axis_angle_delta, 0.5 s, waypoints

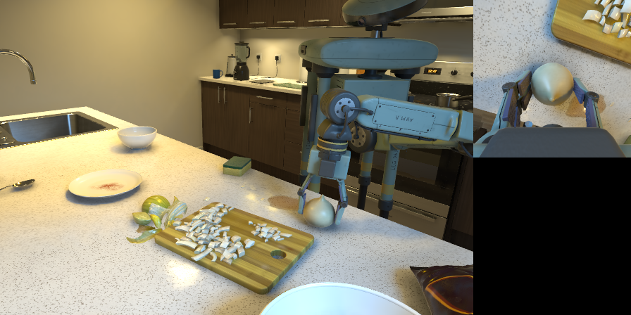R 608 -227 34, 2 -9 -100, -29 -95 8, 71. Camera 1327 -395 411, -94 -3 -33, -4 100 1

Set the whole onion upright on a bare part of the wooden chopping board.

position: 2.2 -1.7 6.5; rotation: -0.01 0.00 1.00 11.6; gripper: 6.7
